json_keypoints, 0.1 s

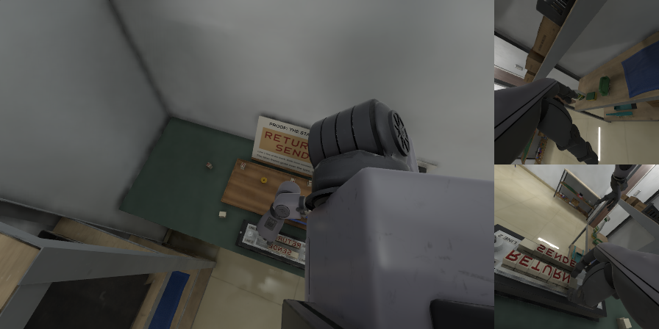R 92 -175 854, 1 2 -100, 41 91 3, 10, tips 15 30 124, 22 64 125, 5 45 63, -12 43 55, -28 41 51. L 276 281 933, -1 34 -94, -92 -37 -12, 96, tips 15 12 123, 26 -105 124, 5 -106 125, -16 -106 122, -40 -102 103. Base. Head -83 66. Camera 167 -59 1751, 5 -40 -91, -99 -12 0
{"right": {"points": [90.6, -177.3, 974.4, 85.9, -188.2, 854.1, 98.1, -160.9, 854.8], "thumb": [14.5, 29.5, 124.3], "index": [22.0, 63.8, 125.2], "middle": [5.0, 45.1, 62.5], "ring": [-11.8, 43.0, 55.4], "little": [-27.8, 40.6, 50.7]}, "left": {"points": [277.3, 240.0, 1045.5, 222.9, 259.3, 925.3, 329.8, 302.0, 939.8], "thumb": [15.1, 12.0, 123.1], "index": [25.9, -105.4, 124.4], "middle": [5.0, -106.2, 125.3], "ring": [-16.1, -106.2, 121.7], "little": [-39.7, -102.0, 103.2]}, "base": [0.0, 0.0, 0.000], "head": [-1.449, 1.151]}

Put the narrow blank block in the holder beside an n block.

{"right": {"points": [90.7, -177.3, 974.4, 85.5, -189.3, 854.0, 98.6, -159.8, 854.9], "thumb": [14.6, 28.0, 124.3], "index": [21.9, 64.9, 125.4], "middle": [5.0, 45.1, 62.4], "ring": [-11.7, 43.1, 55.3], "little": [-27.7, 40.7, 50.8]}, "left": {"thumb": [15.0, 12.0, 123.1], "ring": [-16.1, -106.4, 121.7]}, "base": [-0.2, 0.0, 0.000]}
